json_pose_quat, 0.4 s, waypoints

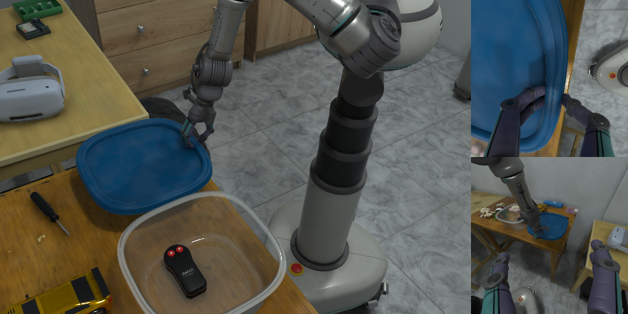R 278 -61 346, 33 85 -41, 94 -33 6, 83, tips 0 -50 96, 8 49 97, -8 49 97. L 332 234 80, 20 20 -96, -68 -68 -29, 14, tips 0 17 95, 8 -9 97, -8 -9 97. Camera 92 963 760, 14 -71 -69, -97 -23 3
{"right": {"position": [0.278, -0.061, 0.346], "rotation": [0.292, -0.676, -0.498, -0.458], "gripper": 0.083, "thumb": [0.000, -0.050, 0.096], "index": [0.008, 0.049, 0.097], "middle": [-0.008, 0.049, 0.097]}, "left": {"position": [0.332, 0.234, 0.080], "rotation": [0.132, -0.914, 0.379, -0.057], "gripper": 0.014, "thumb": [0.000, 0.017, 0.095], "index": [0.008, -0.009, 0.097], "middle": [-0.008, -0.009, 0.097]}}

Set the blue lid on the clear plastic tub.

{"left": {"position": [0.314, 0.253, 0.155], "rotation": [0.196, -0.902, 0.375, -0.081], "gripper": 0.000, "thumb": [0.000, -0.003, 0.086], "index": [0.008, 0.008, 0.088], "middle": [-0.008, 0.008, 0.088]}}
